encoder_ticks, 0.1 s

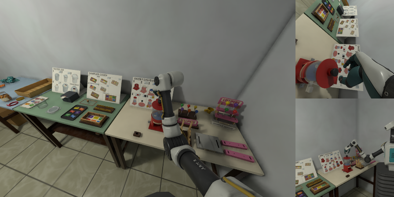R joints 48 5 99 11 -102 -41, 606 -260 294, 25 -33 -91, 80 60 1, 17, tips 15 24 125, 15 69 125, 6 43 74, -10 40 66, -22 39 60. Torso joints 364. Base. Camera 90 -22 681, 78 -23 -59, -27 -96 1
2593,2107,3173,2174,893,1583,17,15,24,125,15,69,125,6,43,74,-10,40,66,-22,39,60,364,0,0,2048

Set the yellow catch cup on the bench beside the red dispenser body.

2593,2114,3169,2183,896,1585,16,15,24,124,15,69,125,6,44,74,-10,40,66,-21,39,59,364,5,-26,2067
